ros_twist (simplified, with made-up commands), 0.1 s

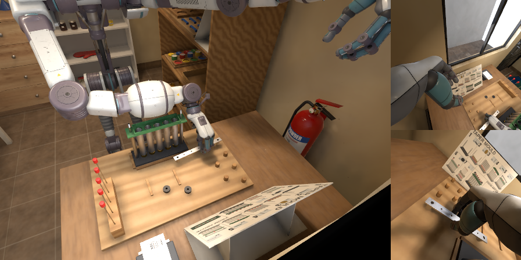R 586 302 62, 4 -8 -100, 99 12 3, 16, tips 22 41 153, 33 77 154, 10 76 154. L 809 542 596, -26 -47 -85, -96 21 18, 42, tips 22 -27 153, 30 -89 155, 6 -89 154. Base. Camera 1145 -17 807, -63 32 -71, 41 91 4

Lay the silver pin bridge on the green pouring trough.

right_twist: {linear: {x: -0.001, y: 0.002, z: 0.004}, angular: {x: 0.00, y: 0.00, z: 0.00}}
right_gripper: {position: 0.001}
right_thumb: {thumb_x: 0.000, thumb_y: 0.000, thumb_z: 0.000}
right_index: {index_x: 0.000, index_y: 0.000, index_z: 0.000}
right_middle: {middle_x: 0.000, middle_y: 0.000, middle_z: 0.000}
left_twist: {linear: {x: 0.000, y: 0.000, z: 0.000}, angular: {x: 0.00, y: 0.00, z: 0.00}}
left_gripper: {position: 0.042}
left_thumb: {thumb_x: 0.000, thumb_y: 0.000, thumb_z: 0.000}
left_index: {index_x: 0.000, index_y: 0.000, index_z: 0.000}
left_middle: {middle_x: 0.000, middle_y: 0.000, middle_z: 0.000}
cmd_vel: {linear: {x: 0.000, y: 0.000}, angular: {z: 0.00}}
